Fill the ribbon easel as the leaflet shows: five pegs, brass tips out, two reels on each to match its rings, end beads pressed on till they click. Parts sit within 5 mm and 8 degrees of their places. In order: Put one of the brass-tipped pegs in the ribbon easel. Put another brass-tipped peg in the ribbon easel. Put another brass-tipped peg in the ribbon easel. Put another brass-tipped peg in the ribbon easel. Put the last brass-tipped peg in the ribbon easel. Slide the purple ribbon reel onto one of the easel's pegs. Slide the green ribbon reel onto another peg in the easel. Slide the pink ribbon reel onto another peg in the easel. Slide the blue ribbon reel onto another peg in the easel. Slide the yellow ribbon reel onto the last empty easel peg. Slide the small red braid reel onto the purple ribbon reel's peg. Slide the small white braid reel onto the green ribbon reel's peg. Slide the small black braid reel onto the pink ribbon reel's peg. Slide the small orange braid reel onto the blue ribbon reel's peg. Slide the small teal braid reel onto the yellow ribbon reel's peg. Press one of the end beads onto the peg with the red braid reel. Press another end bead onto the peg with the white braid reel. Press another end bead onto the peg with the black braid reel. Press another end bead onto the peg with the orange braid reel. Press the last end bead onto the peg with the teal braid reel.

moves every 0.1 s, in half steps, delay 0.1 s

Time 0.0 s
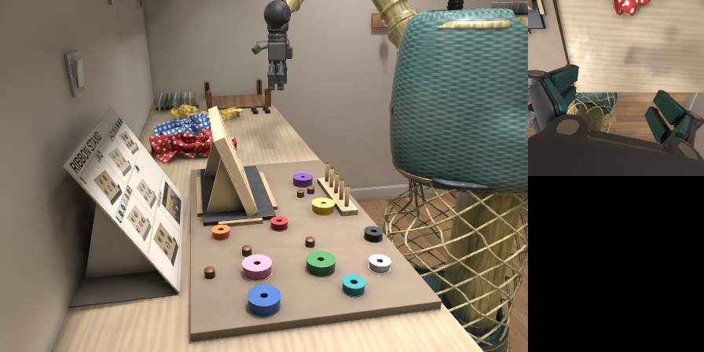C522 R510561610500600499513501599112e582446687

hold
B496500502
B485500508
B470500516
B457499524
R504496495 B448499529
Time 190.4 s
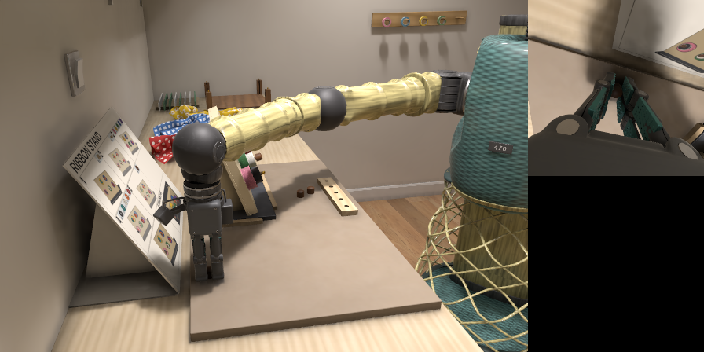C522 R470608414500600500485500599015e536559515

R513466518498500513500
R519466533498500515500
R525466543497500518500e448486601
R533470552495498524500e448488608
R539470558495498526500e455484608
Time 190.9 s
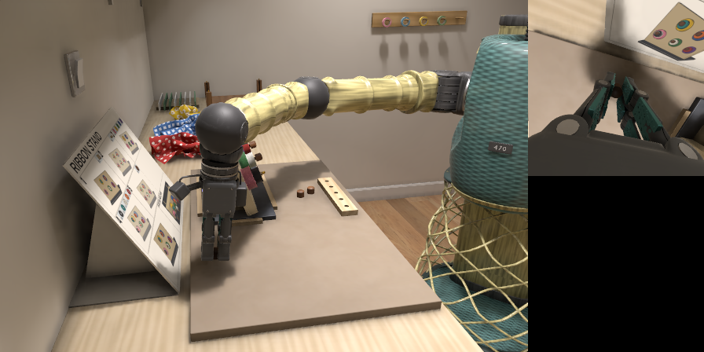C522 R475600422485599498485500599015e523555539

R540470564494500529500e463484606
R542472568495500531500e470482599
R543476570496500533500e477480595
R542478568495500535500e483484585
R541480566495500535500e488486577
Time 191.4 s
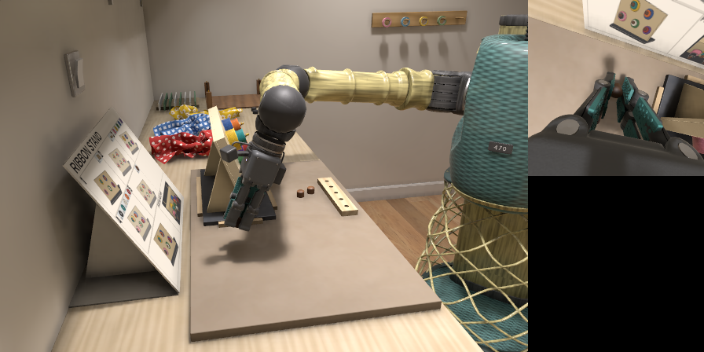C522 R486593440456589493484500599015e515550566

R541480566495500535500e491488568
R541482566497502534500e493490567
R540482567495502535500e495494559
R538484568495500535500e497494558
R539484570495500535500e498498555
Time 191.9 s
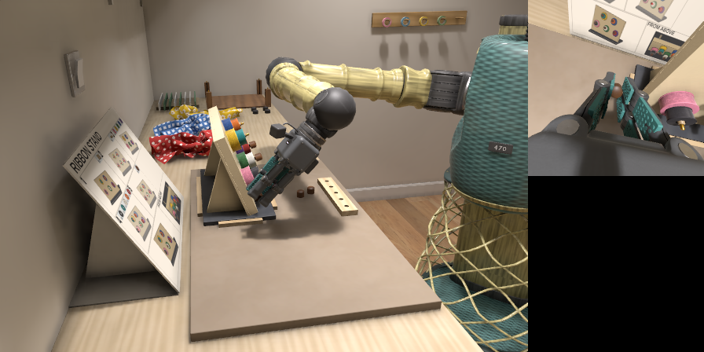C522 R496589456431572489484500599015e514548580

R539484574495502535500
R538486575495502535500
R532486574496502533500e505470548
R526488571497502530500e509450543
R513492553499502522500e509456532
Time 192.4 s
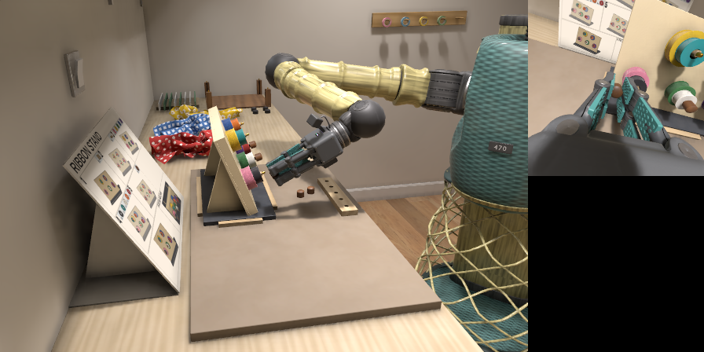C522 R506585478411543485484500599015e515542598

R500500535498502513500e508472521
R493502516500502507500
hold
hold
R489510497500500504500e499484494
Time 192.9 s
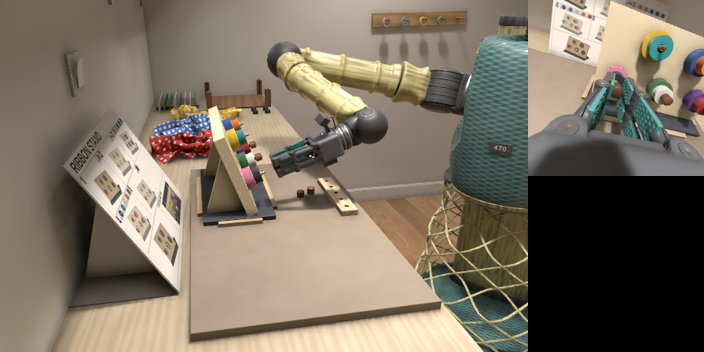C522 R507585485407534486485500599015e516539601

R475520496498498508500e503474489
R478516494498498508500e504472491
R489506497499500503500e504480495
R496500500e505478497
R496500500e505480497
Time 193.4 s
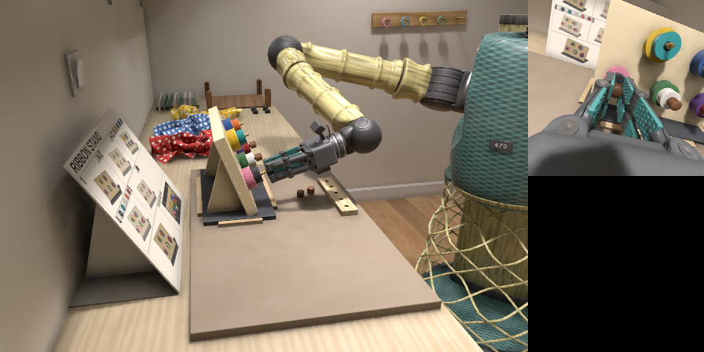C522 R502588484406530485485500599015e516532599

R495502499
R495500499
hold
R500500500
hold
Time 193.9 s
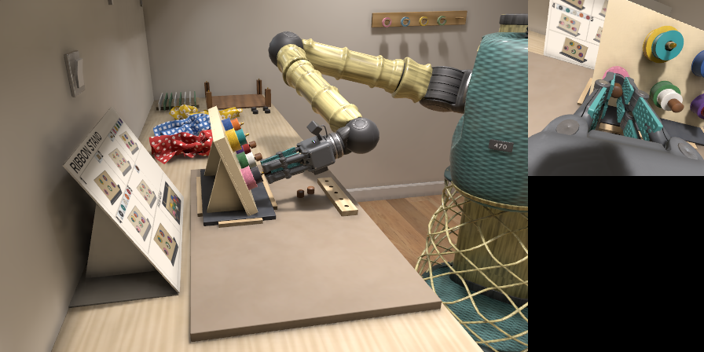C522 R501588484406530485485500599015e517531598

hold
R489502497
R481506495
R485506498
hold
R495506499
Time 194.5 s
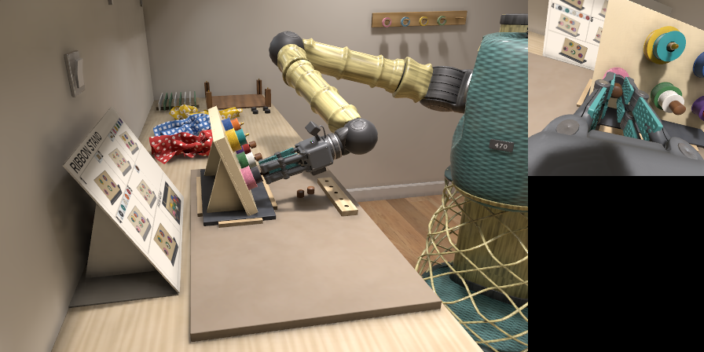C522 R500589483406530486485500599015e517531598

R500504500
hold
hold
R500500500500500500500
hold
hold
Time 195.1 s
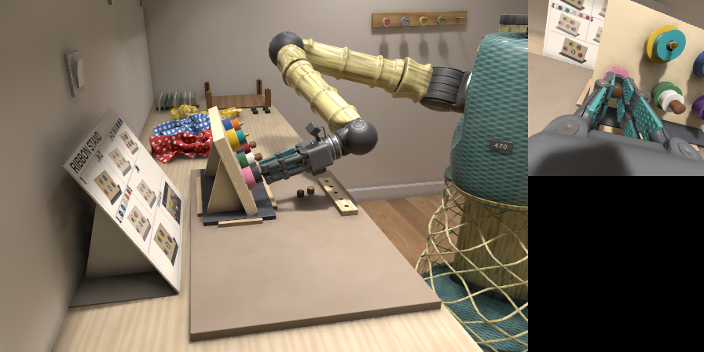C522 R500589484406529485485500599015e517531598

hold
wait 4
R500500500500500500519
hold
hold
R502498499
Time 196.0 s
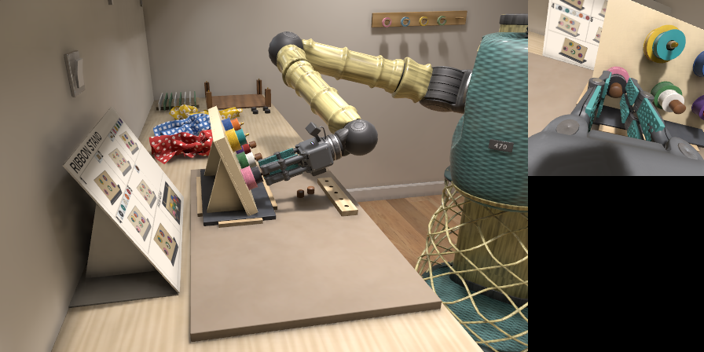C522 R500589484405529485485500599035e517531598

hold
R512496500e502486496
R524492502501500497500e508466490
R531488505503500489500e508466502
R529490510505500476500e508478518
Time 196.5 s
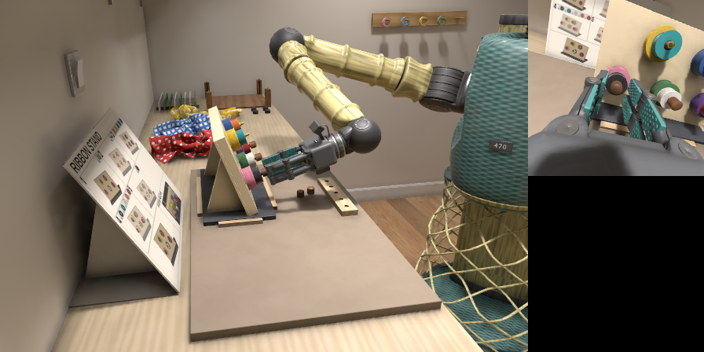C522 R504588484407533485484500599035e518527597

R525496515504500467500
R522500517506502464500
R519502517506500464500
R517504518505500462500
R514506520505500462500
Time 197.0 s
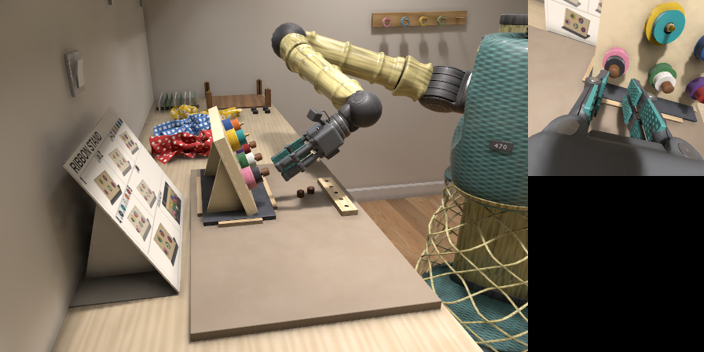C522 R510588489422561487484500599035e519525607

R513506518506500464500
R512508516508500463500
R512508516507502461500e499516526
R510510517505502462500
R508514518505500462500
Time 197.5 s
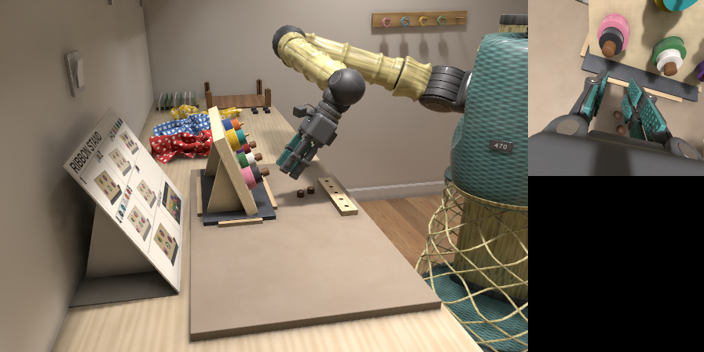C522 R513590493445583492485500599035e520527613

R510514517505500462500
R509512515505500462500
R507514517506500464500
R508518518506500464500
R509522515507500465500
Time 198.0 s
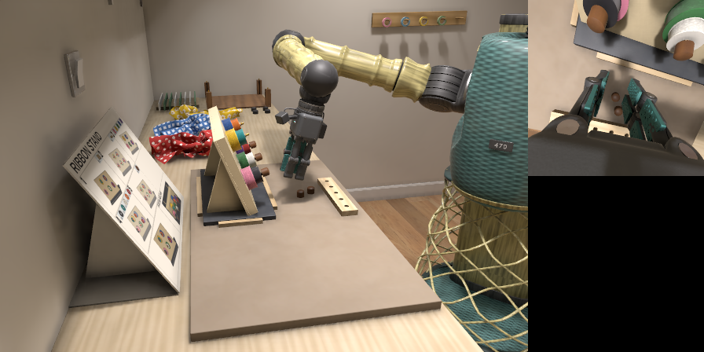C522 R516594498480598496484500599035e520532619

R507522512507502468500
R502518508505502476500
R500514504502500485500
R501508502501500490500e497512499
Re498510501
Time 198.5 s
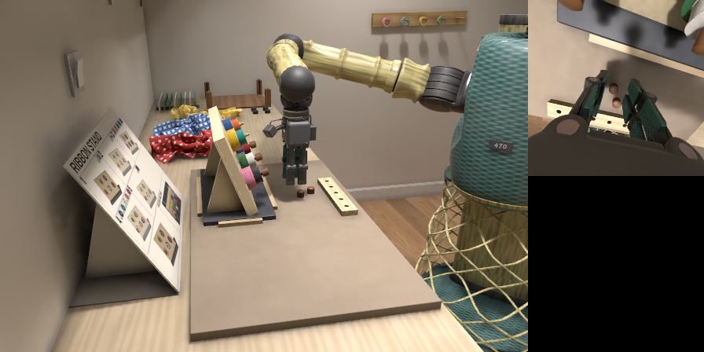C522 R516599500500600500485500599035e519535620

hold
hold
hold
hold
R502516499
R503532501499498503500
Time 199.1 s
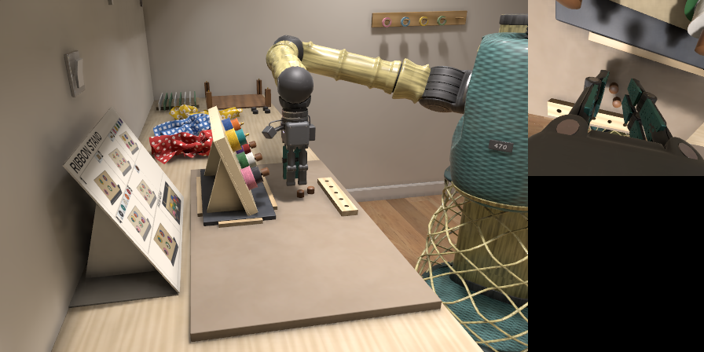C522 R516599500501600500485500599035e519535620

R503540501
R503536501
R502528499
R500518500
R500508500
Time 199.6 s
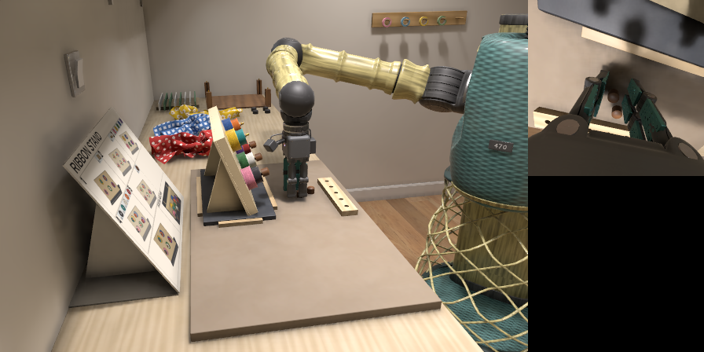C522 R517608500499600500484500599035e519537619

hold
R502500499
hold
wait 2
R502498499500500500465
hold
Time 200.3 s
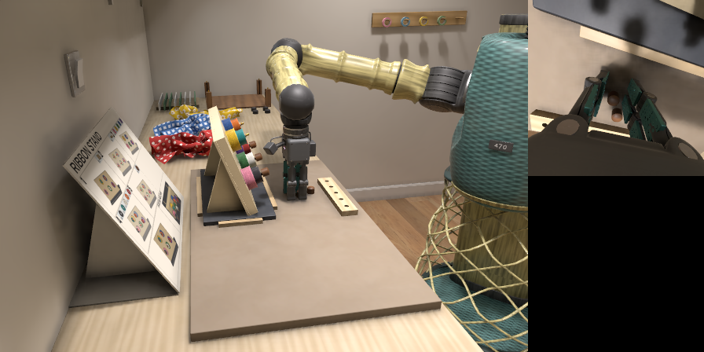C522 R517609500499600500484500599035e519537619

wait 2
R500500500
hold
R501492502
R501480502500500504500e500500504
R498464504498500513500
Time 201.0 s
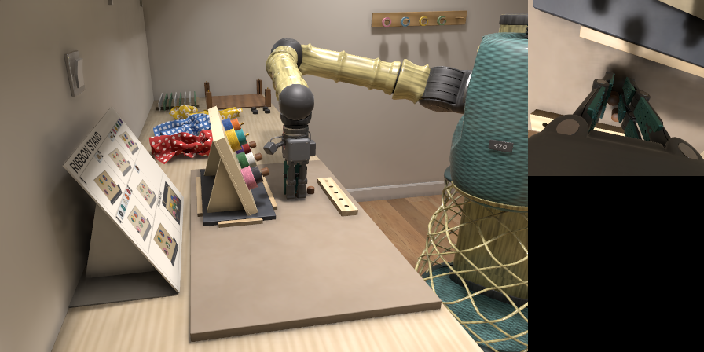C522 R517609500500600500484500599019e519537619

R493450509498500520500
R490442515497500527500
R486440520496500533500
R484442524495500535500e511494535
R483444526494500536500
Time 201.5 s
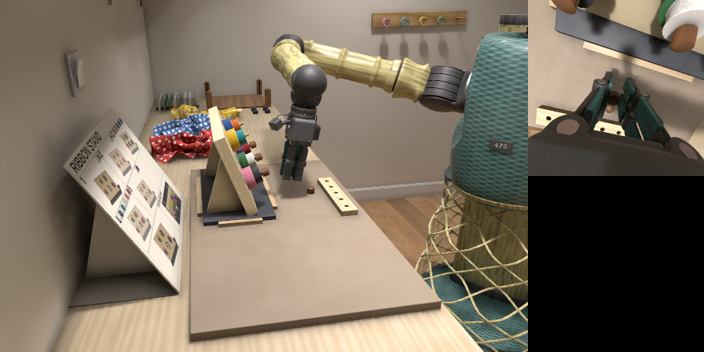C522 R514594504476597496484500599019e521534627

R482446525494500536500
R482450525495500535500
R481454523495502535500
R481454523495500535500
R482456525495500535500
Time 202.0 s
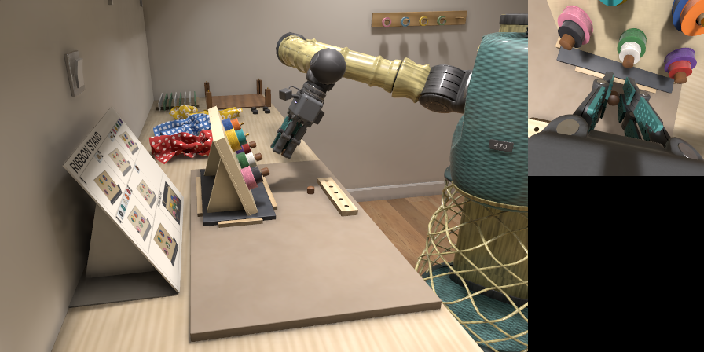C522 R508581511446584491484500599019e525534636

R480456526496500537500
R478458525496500537500
R478458525494500536500
R476458526494500536500
R470458527495502535500e508528533
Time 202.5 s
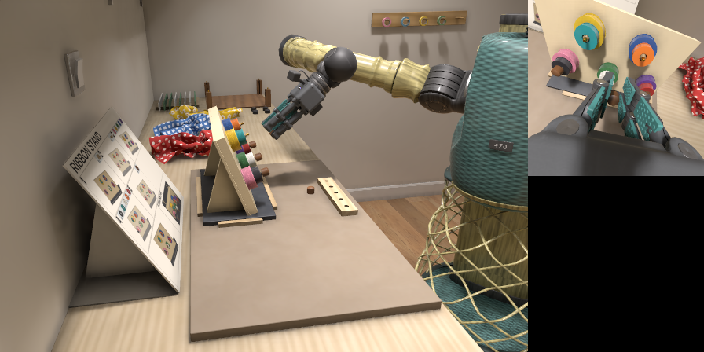C522 R503570517424564488484500599019e527537643

R468462524496502533500
R466470520495500531500
R467478515496500525500
R473490509499500517500
R484500500499500510500
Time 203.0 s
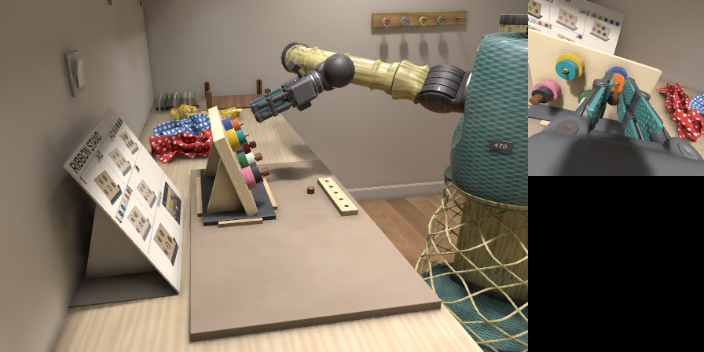C522 R494561524409539486485500599019e529543650

R495502499
R500500500
hold
hold
R489510497
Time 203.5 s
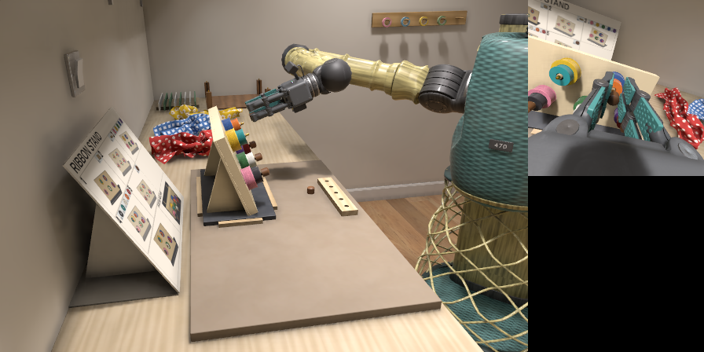C522 R492561524407535486485500599019e529545651

R476520495499498503500
R479518496
R489508497
R496500498
R496500498
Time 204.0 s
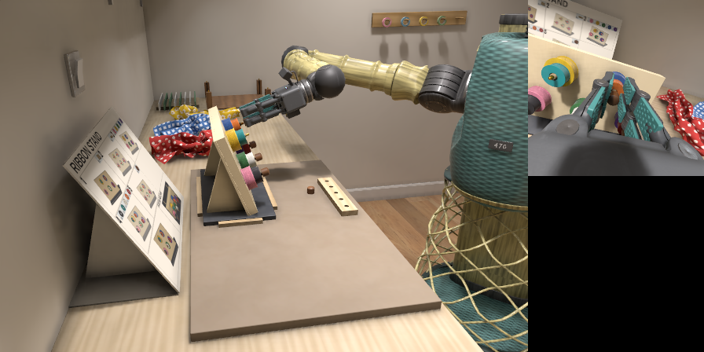C522 R487564523407534485484500599019e529546651

R495502499
R495502499
hold
hold
hold
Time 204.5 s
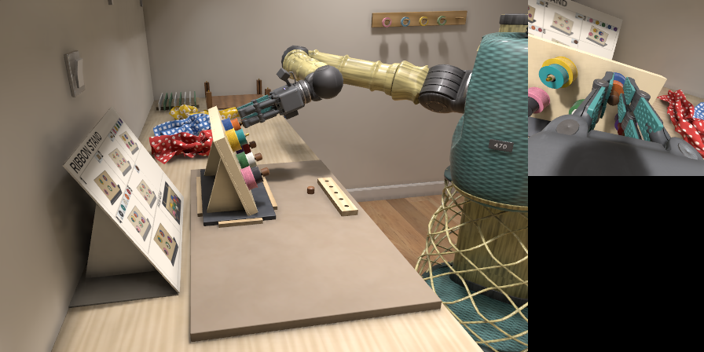C522 R486565523407534485484500599019e529546651

hold
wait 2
R502498499
hold
hold
R490504499
